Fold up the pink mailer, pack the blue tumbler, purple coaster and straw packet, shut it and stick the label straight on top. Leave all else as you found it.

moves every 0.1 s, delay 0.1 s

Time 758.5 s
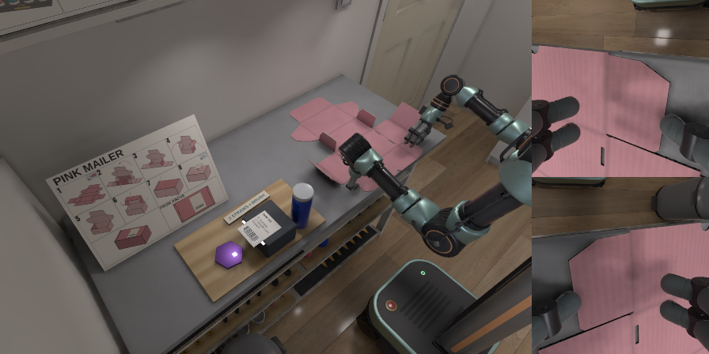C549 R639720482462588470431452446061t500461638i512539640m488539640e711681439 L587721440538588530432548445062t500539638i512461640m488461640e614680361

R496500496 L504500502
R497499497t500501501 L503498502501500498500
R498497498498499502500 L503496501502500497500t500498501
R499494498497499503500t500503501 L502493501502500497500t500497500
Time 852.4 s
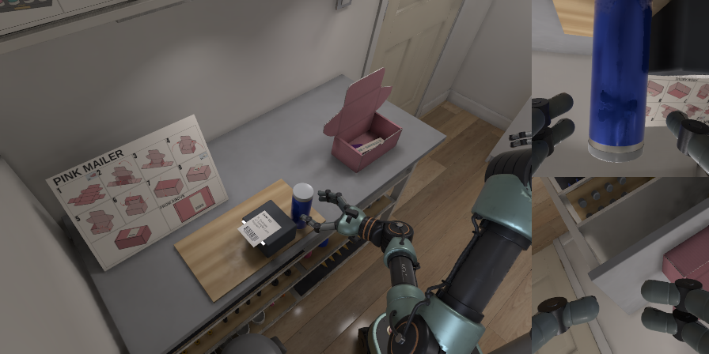C549 R703692453439568540422453459030t500476630i512523630m488523631e763671356 L533696392424526559439500421075t500547646i512454647m488454647e563649287

L487503510
L492502506
L496501502
hold
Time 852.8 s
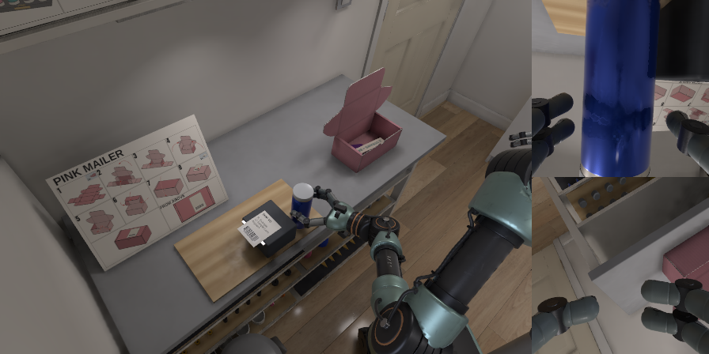C549 R703692453439568540422453459030t500476630i512523630m488523631e763671356 L529698396423526559439500421075t500547646i512454647m488454647e560649290

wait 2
L500499500
Lt500495500i500505500m500504500
hold
Lt500495500m500505500
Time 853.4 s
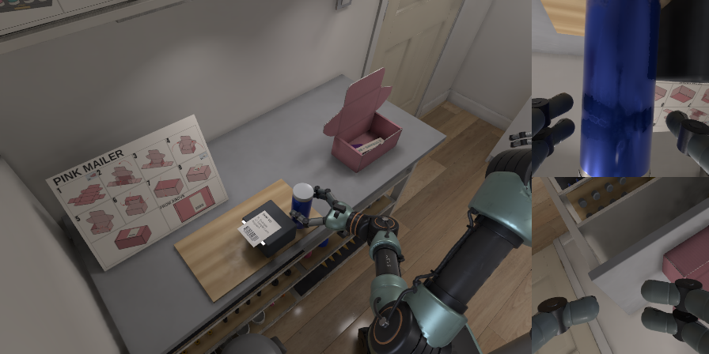C549 R703692453439568540422453459030t500476630i512523630m488523631e763671356 L529698396424526559439500421074t500546646i512455647m488455647e560649291

Lt500495500i500505500m500505500
Lt500495500i500505500m500505500
Lt500495500i500505500m500505500
Lt500495500i500505500m500505500
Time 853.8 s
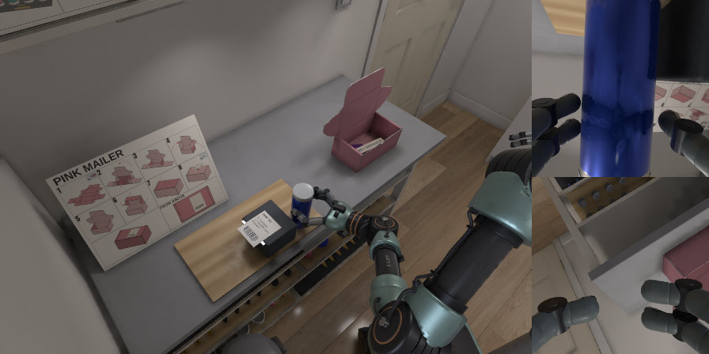C549 R703692453439568540422453459030t500476630i512523630m488523631e763671356 L529698396423526559439500421061t500539646i512461647m488461647e560649291

Lt500495500i500505500m500505500
Lt500495500i500505500m500505500
Lt500495499i500504499m500504499
Lt500485497i500511498m500511498
Lt500477493i500518496m500518496
Lt500475493i500519496m500519496
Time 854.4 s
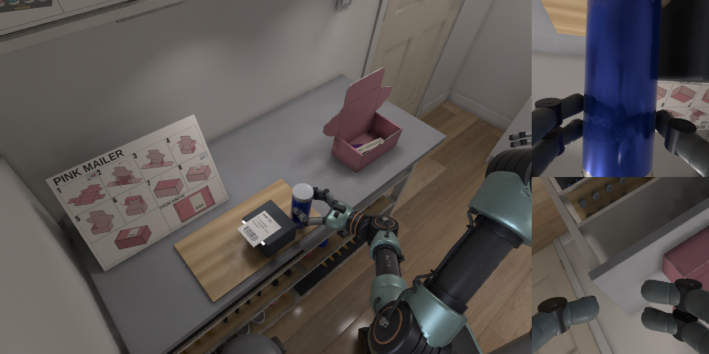C549 R703692453439568540422453459030t500476630i512523630m488523631e763671356 L529698396424526559439500421051t500533645i512465647m488465647e560649291

Lt500475492i500521495m500521495
L501498499
L501495499
L500491499
L500484499
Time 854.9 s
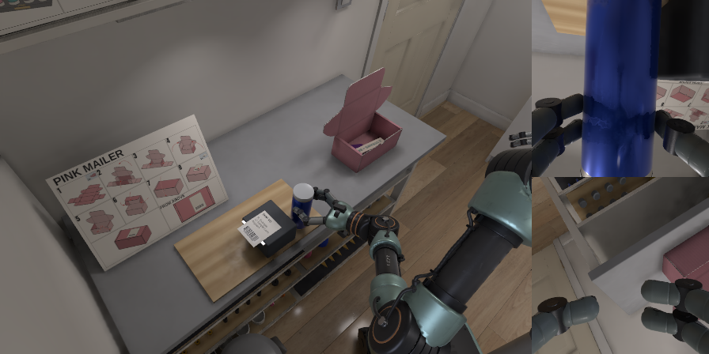C549 R703692453439568540422453459030t500476630i512523630m488523631e763671356 L529696396424526559439500421051t500533645i512465646m488465647e558647291

L501482500
L501487500
L500494499
hold
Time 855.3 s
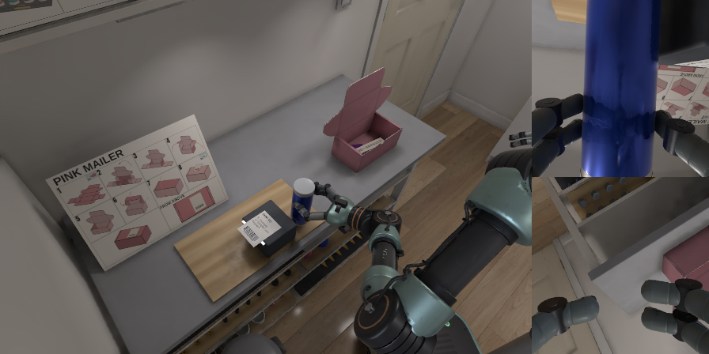C549 R703692453439568540422453459030t500476630i512523630m488523631e763671356 L529692396424526559439500421051t500533645i512465646m488465647e552642293

hold
hold
hold
L501499500
hold
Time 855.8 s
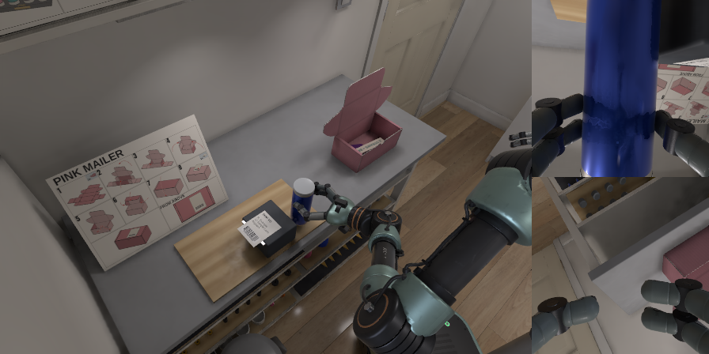C549 R703692453439568540422453459030t500476630i512523630m488523631e763671356 L529692396424526559439500421051t500533645i512465646m488465647e552642293

hold
L504498502501499498500
L516494518506495486500
L529490537512491473500
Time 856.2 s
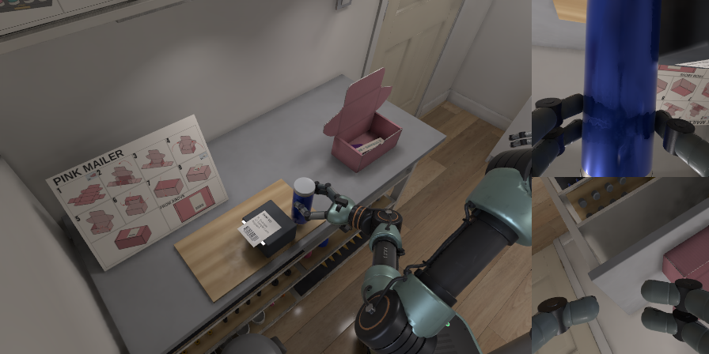C549 R703692453439568540422453459030t500476630i512523630m488523631e763671356 L530692397423528558440503420051t500533645i512465646m488465647e553643293

L537487548515489466500
L540487550516489463500
L539488548515490464500
L539488548514490464500
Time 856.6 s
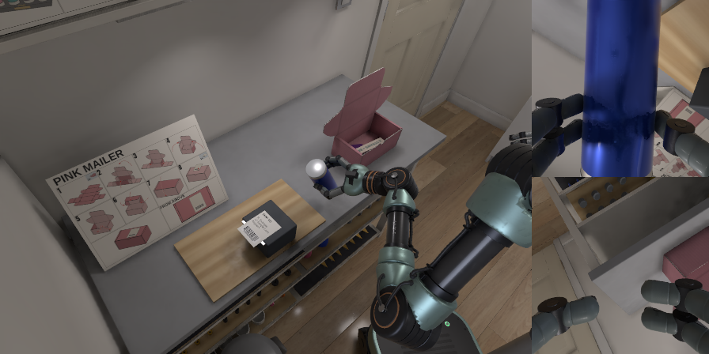C549 R703692453439568540422453459030t500476630i512523630m488523631e763671356 L545688416434551555465544417051t500533645i512465646m488465647e566663304

L539489548512490465500
L539491546509490466500
L539493547506489466500
L540495548504489467500
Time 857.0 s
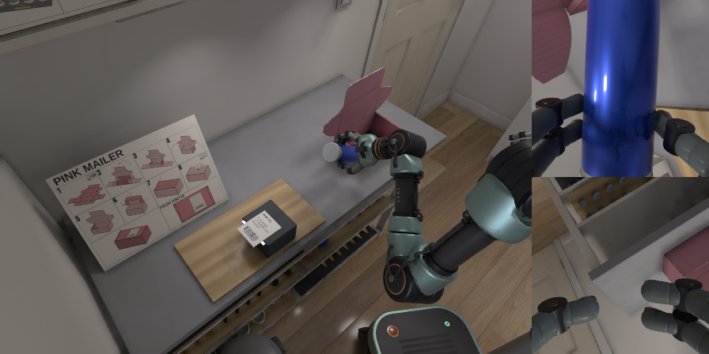C549 R703692453439568541422453459030t500476630i512523630m488523631e763671356 L562685436456571555506564423051t500533645i512465646m488465647e582678328

L539498547501489469500
L539500546498489470500
L538502546495488471500
L537506545492487473500
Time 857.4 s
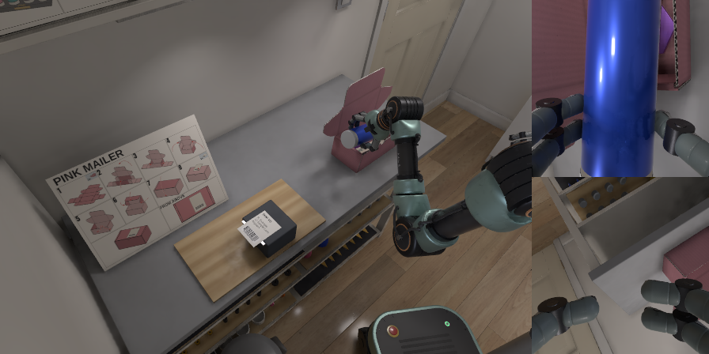C549 R703692453439568540422453459030t500476630i512523630m488523631e764671356 L580686458485586548548549427051t500533645i512465646m488465646e596677363

L529515540488485474500
L518524532486484477500
L504532521489489485500
L496535513493496492500
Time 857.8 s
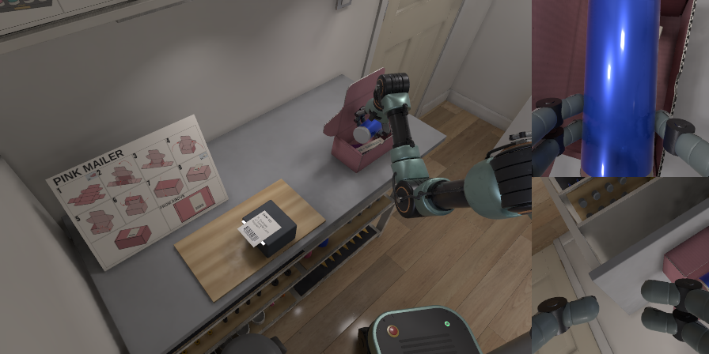C549 R703693454439568540422453459030t500476630i512523630m488523631e764671356 L590695473505595530573517434051t500533645i512465646m488465646e596668381

L493534507497500496500
L493530504
L495524502
L497519501
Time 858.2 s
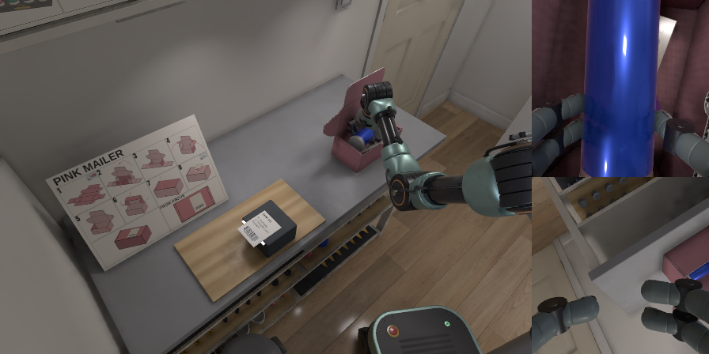C549 R703692453439568540422453459030t500476630i512523630m488523631e764671356 L588707475509596527574512433051t500533645i512465646m488465646e594667382

L498512501
L499507500
L499503499500500500500
hold
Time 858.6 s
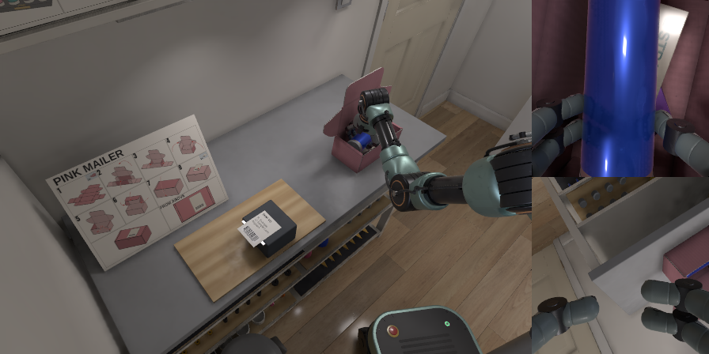C549 R703692453438568540422453459030t500476630i512523630m488523631e764671356 L587712476509596527574512433051t500533645i512465646m488465646e594667382

hold
hold
L500499499t500487497i500510498m500510498
L500498499t500499500i500501500m500501500
Lt500502500i500499500m500499500
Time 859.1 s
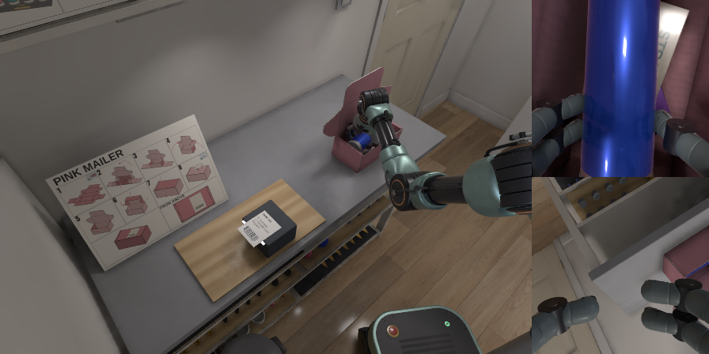C549 R703692453438568540422453459030t500476630i512523630m488523631e764671356 L587712476509596527574512433051t500533645i512465647m488465647e594667382

L500493498t500503500i500497500m500498500
L503472493502500501500t500503500i500496500m500496500
L506450487504501502500t500506500i500494500m500494500
L507443477508507500500i500496500m500496500
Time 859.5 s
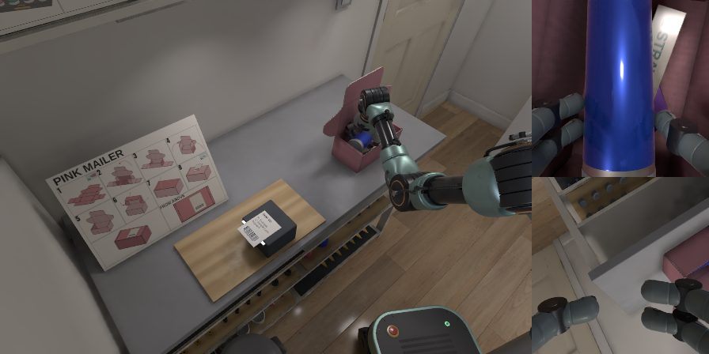C549 R703692454438568540422453459030t500476630i512523630m488523631e764671356 L588705474508596529573514434058t500537645i512462647m488462647e595668380

L505451467511514497500i500498500m500498500
L501468457514522493500
L498483451514528490500
L497492455512526491500
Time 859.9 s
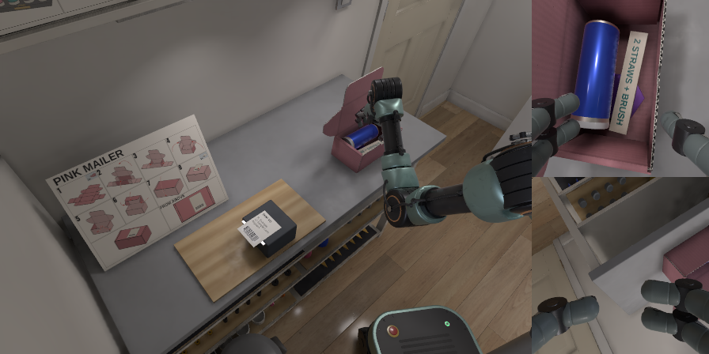C549 R703693453438568540422453459030t500476630i512523630m488523631e764671356 L590689464517590540562522425066t500542645i512459647m488459647e587672370

L499495475506515494500
L501498492
L502499500500501499500
hold
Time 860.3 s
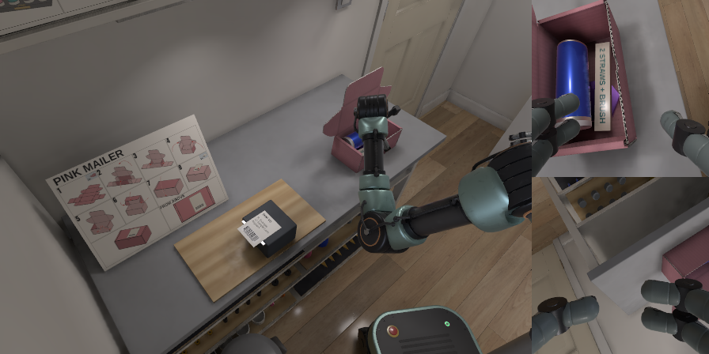C549 R703692453439568541422453459030t500476630i512523630m488523631e764671356 L590686452534584543545526414066t500542645i512459647m488459647e571672356

hold
hold
hold
L499499498
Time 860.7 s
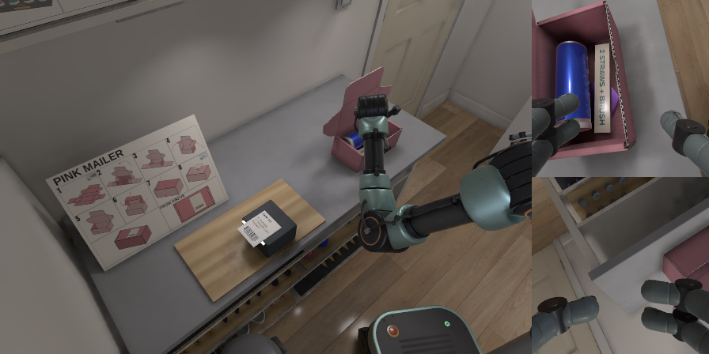C549 R703692453438568540422453459030t500476630i512523630m488523631e764671356 L590686452534584543545526414066t500542645i512459647m488459647e571671355

hold
hold
hold
hold
B503497506
